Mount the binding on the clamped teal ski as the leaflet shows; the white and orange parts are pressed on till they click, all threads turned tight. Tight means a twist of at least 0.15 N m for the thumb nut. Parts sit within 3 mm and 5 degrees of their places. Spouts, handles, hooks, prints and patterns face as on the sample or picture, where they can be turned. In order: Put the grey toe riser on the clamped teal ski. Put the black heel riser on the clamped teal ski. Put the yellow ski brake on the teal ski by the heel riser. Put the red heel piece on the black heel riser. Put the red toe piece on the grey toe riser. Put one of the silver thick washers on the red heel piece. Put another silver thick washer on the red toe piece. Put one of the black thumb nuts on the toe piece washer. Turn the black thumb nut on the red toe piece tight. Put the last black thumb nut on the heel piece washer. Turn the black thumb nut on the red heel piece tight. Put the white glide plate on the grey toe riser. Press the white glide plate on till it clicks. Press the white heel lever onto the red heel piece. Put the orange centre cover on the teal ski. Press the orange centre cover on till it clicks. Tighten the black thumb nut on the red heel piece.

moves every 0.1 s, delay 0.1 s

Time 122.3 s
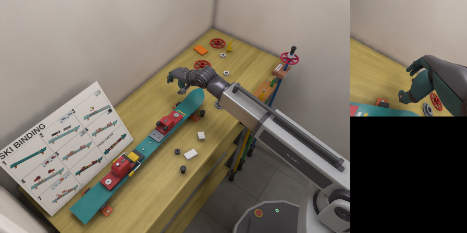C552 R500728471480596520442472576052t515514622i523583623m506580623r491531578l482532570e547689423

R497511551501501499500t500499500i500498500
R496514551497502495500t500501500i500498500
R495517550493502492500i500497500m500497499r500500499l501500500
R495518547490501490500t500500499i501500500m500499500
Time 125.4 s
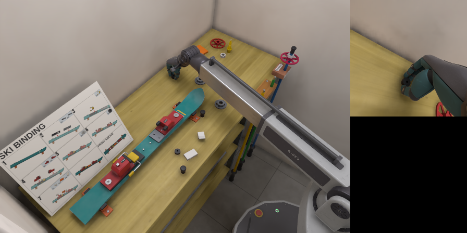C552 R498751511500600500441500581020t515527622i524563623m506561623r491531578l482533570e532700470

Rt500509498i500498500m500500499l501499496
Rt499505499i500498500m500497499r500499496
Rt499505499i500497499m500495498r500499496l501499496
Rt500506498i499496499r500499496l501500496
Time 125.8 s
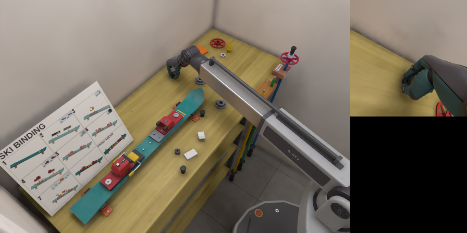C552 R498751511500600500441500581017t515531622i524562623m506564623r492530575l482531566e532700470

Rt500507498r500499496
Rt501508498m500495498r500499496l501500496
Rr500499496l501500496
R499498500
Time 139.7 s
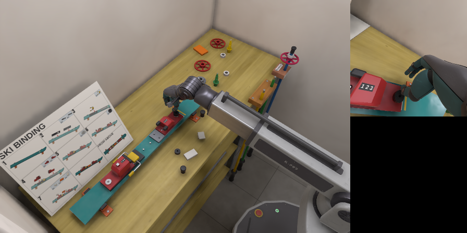C552 R496735446500600500443500582029t516527621i524572623m506572622r491531578l482532570e535688410

R506501499t498491502
R506501497t498490502
R505501496t498489502
R504501495t499487502
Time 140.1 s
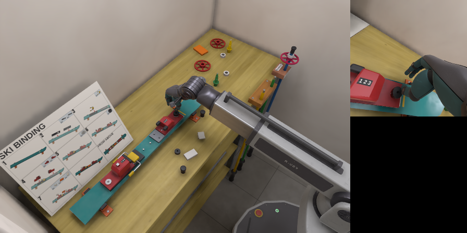C552 R499735446500600500443500583029t514528621i524572623m506572622r491531578l482532570e537688410

R504501494
R503501493t501485502
R502501492t502485502
R500501492t504485502
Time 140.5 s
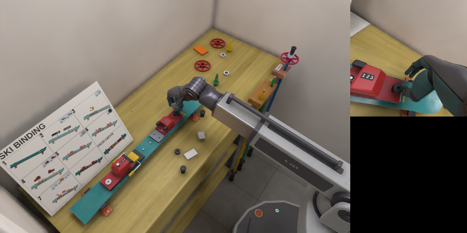C552 R500735444500600500443500582031t511526621i524572623m506572622r491531578l482532570e539688409

R499501492t506488502
R499500494
R498500495t503503500
R496500496t500509499
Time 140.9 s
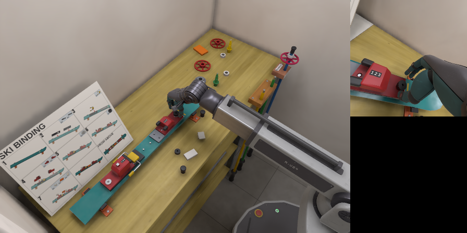C552 R500735441500600500443500582045t516512623i524572623m506572622r491531578l482532570e539688406

R496500496t499510499
R495500497t499509499
R494500499t500509499
R493500500t502510498
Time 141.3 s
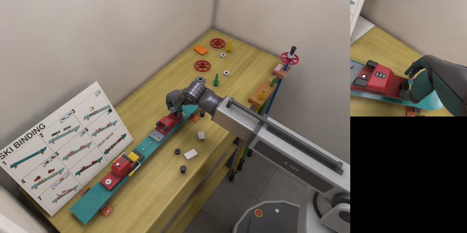C552 R499735439500600500443500582040t513516623i524572623m506572622r491531578l482532570e538688404

R493500501t503512498
R493500503t503513498
R493500505t503514498
R493500506t504516497
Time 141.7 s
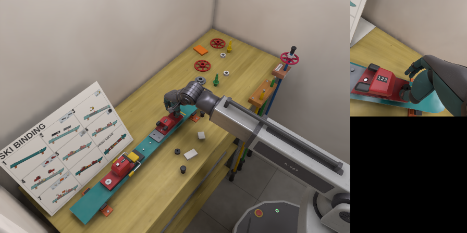C552 R496735439500600500443501582043t513514623i524572623m506572622r491531578l482532570e535688405

R500501499t504519496
Rt504521496
Rt503520496
Rt502518496
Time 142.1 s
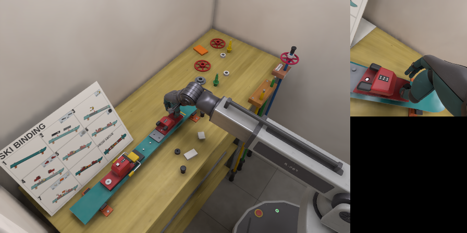C552 R497735438500600500443501582036t515520622i524572623m506572622r491531578l482532570e536688404

hold
Rt502518496
R498498503500498500500t502518495
R499496502501495500500t502519495
R501494502501490501500
R504491501500484501500t501519495
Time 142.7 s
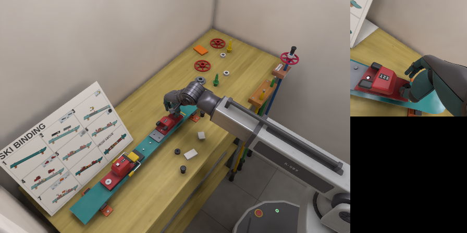C552 R497735438500600500439500579034t517522622i524572623m506572622r491531578l482532570e537688404

R507492500500478500500
R509496499500474500500t496511497
R508499498499476500500t497494502
R506499499500482500500t498486504
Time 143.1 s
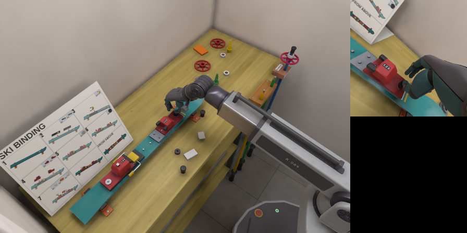C552 R500732437500600500415500552019t517538619i524572623m506572622r491531578l482532570e545685410

R503500499500489500500t498486503
hold
hold
hold
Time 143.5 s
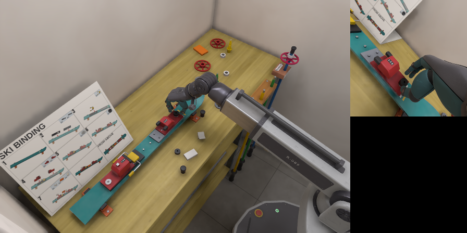C552 R501732437500600500410500543033t515524622i524572623m506572622r491531578l482532570e547685412

hold
R499505501500490500500t500503500i500496500m500498500
R498509501500481500500t500505500i500495500m500496500
R498509502500482500500i500494500
R500506501500487500500t500504501i500494500m500496501
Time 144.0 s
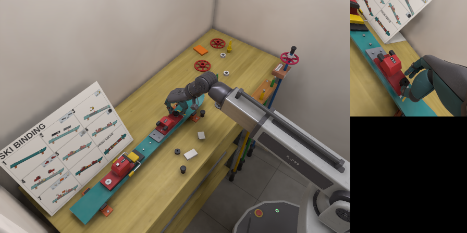C552 R501734437500600500405500530028t515526622i524569623m506570622r491531578l482532570e547687415

R500503500499493500500t500499500i500494499m500496500
Rt500498500i500494499m500495500
Rm500495500
R499501501500500500500i500502500m500495500
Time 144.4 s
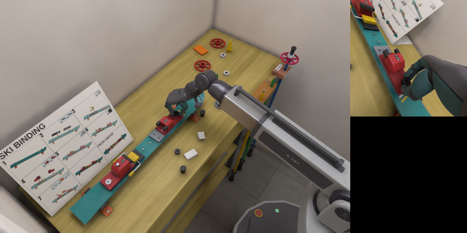C552 R501736437500600500402500518021t515527622i524562623m506564623r491531578l482532570e547688419

Rm500495500
R500500500m500495500
Rt501506499i499499500m500498499
R500500500500502500500t502516495i499493498m499493496r500499496l501500498
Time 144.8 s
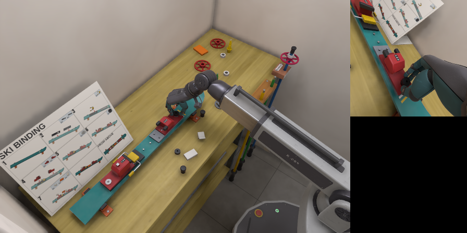C552 R501736437500600500402500518021t515526622i524564623m507561624r491531578l482532570e547688419

R500500501500511500500t503525491i498488497m499488494l501499496
R500500500500523500500t502518494i499493498m499490495r500499496l502499496
R500500500500531500500r500499496l502499496
R500500501500535499500r500499496l501499496
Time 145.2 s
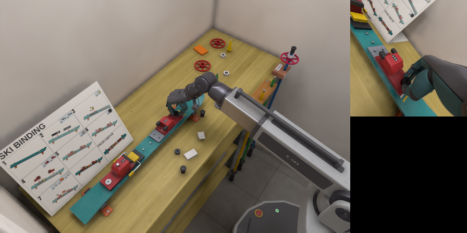C552 R501736437500600500406500535016t513530621i523561622m506561623r492530575l483531566e547688414

R500500501501537499500t505519493i499492498m500487494r500499496l501499496
R500500501501537500500t506517494i499494499m500488495r500499496l501499496
R500500501500536500500t507517494i498493498r500499496
R499500501500534500500r500499496l500500498
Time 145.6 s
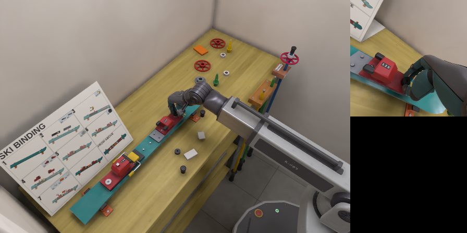C552 R501736437500600500442500582015t512531621i524560622m507561623r492529570l484530561e539688401

R499500501500531500500i498494498r500499496
R500500501500529499500t508519493i498493498m499488494r500499496l500501499
R500500501500526499500t509522492i498492498m498486494r500500496l500501499
R500500501500523500500t510524490i498490497m498485493
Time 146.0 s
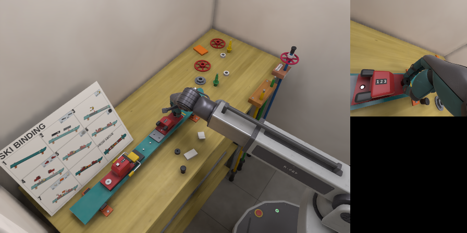C552 R501736437500600500479500598015t511530621i524560622m507561623r492528567l483530559e532688398

R501499501500514500500t511524490l500501499
Rt512524490r500501498
R501500501500501499500i497491497r500501498
hold
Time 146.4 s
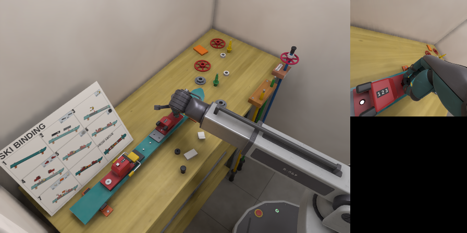C552 R501736437500600500500500600013t510531621i525559622m505560623r492528565l483531557e527688397

Rt510518493i498493498m500490495
R501499501t504506498i499497499m500496498
Rt500499500i501500500m500501500r500500501
Ri500501500
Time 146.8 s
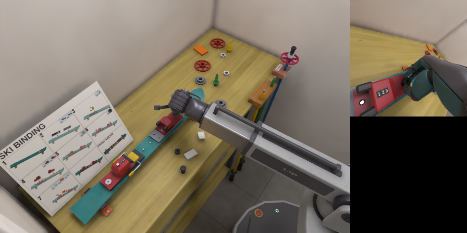C552 R501736437500600500501500600015t510530621i525560622m505561623r492529565l483531556e526688397

Rm500501500
Rt501500500i499501500m500501500
Rt500498500i500502500m500503500r500500499
Rt502494500i500508500m500508500r500500503l500499504
Rt504493500i499511500m501509500r499501507l500500504
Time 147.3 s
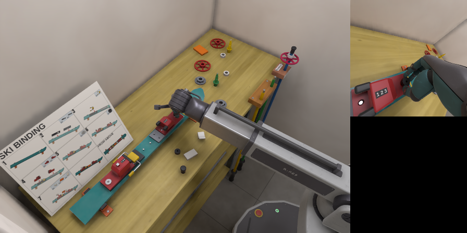C552 R501735437500600500501500600021t510527621i525563622m505563623r492529565l483531557e526688397

Rt504496500m501507500r499501506l500501509
Ri499504500l500500505
R499499500t501499500i500502500m501503500r500501503l500500504
R499497500t501496501i500504501m500506500r500501503l500500502
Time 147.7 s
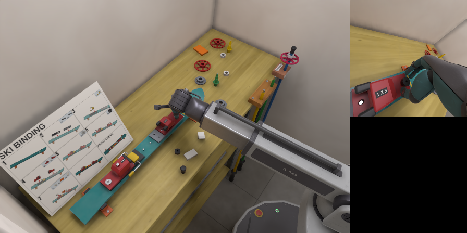C552 R501735437500600500501500600035t514522621i524573622m506571623r491530572l483531564e526688397

R500494500t501494501i500506501m500507500r500501503l500501503
R500487496r500501503
R500480490500499501500r500501503l500501502
R501476480502498503500l500501502
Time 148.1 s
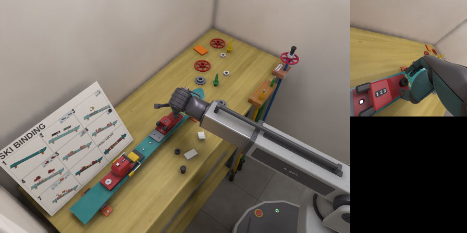C552 R501732436500600500501500600046t515517622i524578623m506578623r492531576l482532567e526685396

R502476470504498506500l500501504
R503482460505497509500
R504491455506496510500
R503502453504496508500
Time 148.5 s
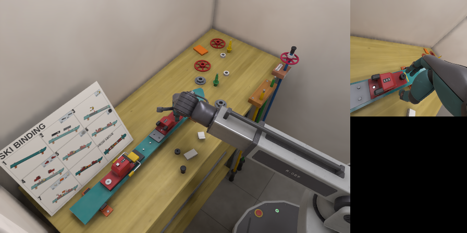C552 R502722421489599507497493600048t515516622i524579623m506579623r492532579l482532570e536680378

R502513455502496504500
R501525463499497499500
R500533471496497495500
R498536480495498492500
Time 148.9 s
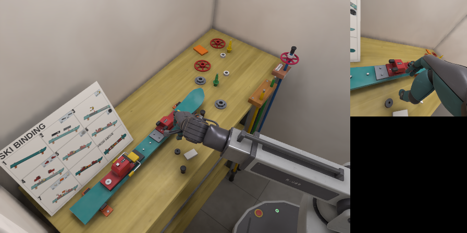C552 R503729403486599508492491599048t515516622i524579623m506579623r492532579l482532570e539688364

R498534488494499490500
R498525495495499491500
R499515499496499493500
R500507500
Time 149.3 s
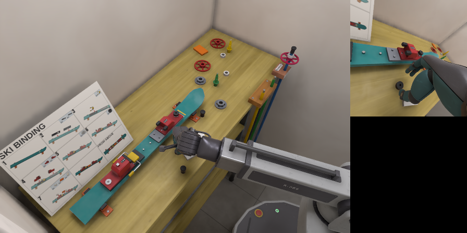C552 R502742398498600501489499599048t515516622i524579623m506579623r492532579l482532570e534694363

hold
hold
R499500501
hold
hold
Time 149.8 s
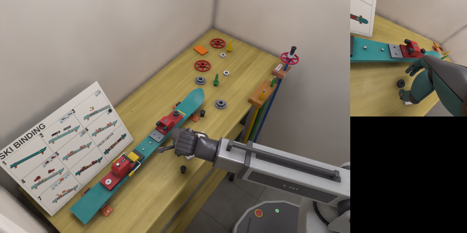C552 R502743398500600500489500599048t515516622i524579623m506579623r492532579l482532570e533695364

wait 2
R500503501t500503500m500497500
R500507501t500505500i500499500m500495500
R499511501
R499513501t500504500m500495500
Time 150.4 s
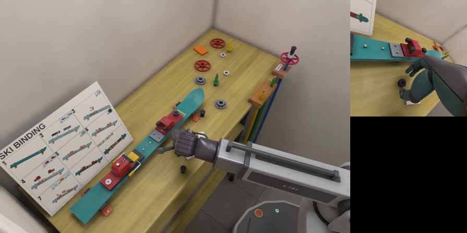C552 R503745398500600500489500599043t515519622i524578623m506575623r492532579l482532570e533696364

R500513501t500504500i500498500m500495500
R500511501t500504500i500494500
R500507501t500504500i500491500m500495500
Rt500505499i500491499m500496500
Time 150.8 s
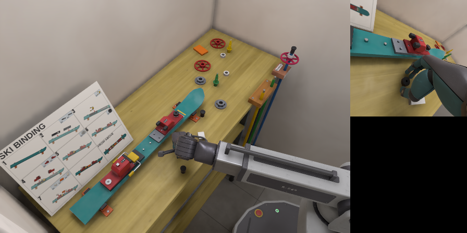C552 R502750398500600500489500599033t515524622i524574623m506570623r492532579l482532570e533700364

R499501501i500491499m500495500
Rt500504500i500493500m500495500
Rt500503500i500497500m500495500
Rt500503500i500497500m500495500
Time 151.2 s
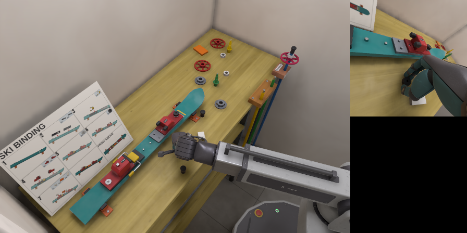C552 R502751398500600500489500599020t515529622i524564623m506563623r492532579l482532570e533701364

Rt500499500i500495499m501500500
Ri500494499m500501500
Rt500502500i499500500m500499500
Rt500508498i499500500m500496499r500499498l500500499
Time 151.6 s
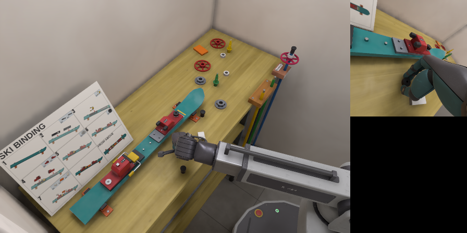C552 R502751398500600500489500599020t515527622i524560622m506563623r492532579l482532570e533701364

Rt501512497i499498500m500494498r500499496l501499496
Rt501509497m500495498
Ri499496499r500499496l501499496
Rt501508498m499494498r500499496l501499496
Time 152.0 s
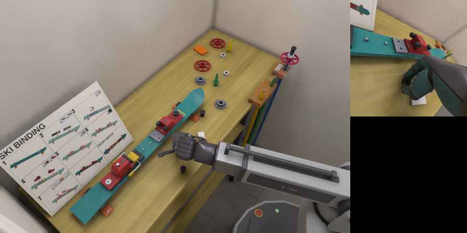C552 R502751398500600500489500599017t515530622i524561623m507562623r492531575l483531566e533701364

Rr500499496
Rt501509498i500496499r500499496l501500496
Rm500495498r500499496l501500496
Rr500499496l501500496
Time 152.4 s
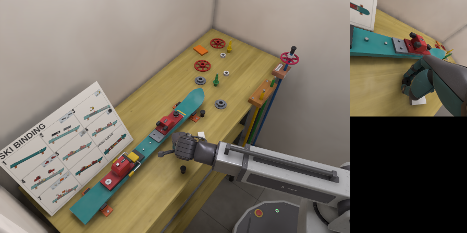C552 R502751398500600500489500599017t515529622i524561622m506562623r492530571l484531562e533701364

R500500501t500510497r500499496l500500497
R500498501m500494498r500499496l500500498
R500496501i499496499r500500496
R498491499500499500500r500500496l500500499
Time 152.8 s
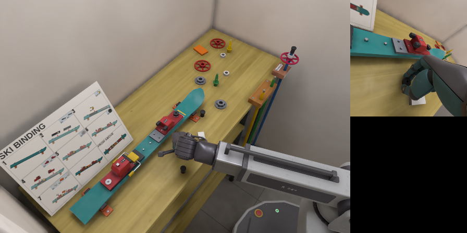C552 R502750398500600500489500599017t515529622i524561622m506562623r492528566l484531557e533700364

R495484497500496500500t501511497m500493497
R491478495501493502500
R487475492502489505500
R483475489503485506500t501512496m499493497
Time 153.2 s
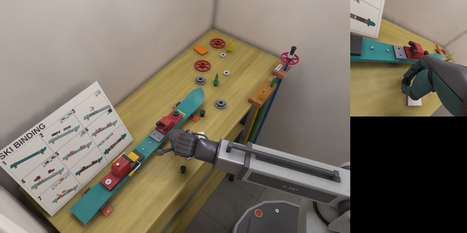C552 R500743396498600501481499598017t515529622i524561622m507562623r492528565l483531556e533696363

R480476488504483505500i499496499
R478477487503483505500t502512496
R478480487503482505500
R478481487504482506500
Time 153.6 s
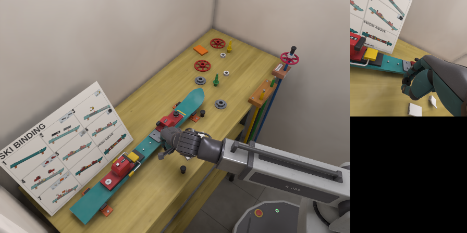C552 R489731390489599505455491589016t516530622i523561622m506562623r492528565l483531556e535687359

R479482487504482506500
R479484487504482505500
R478485487504482505500
R478485487504482505500
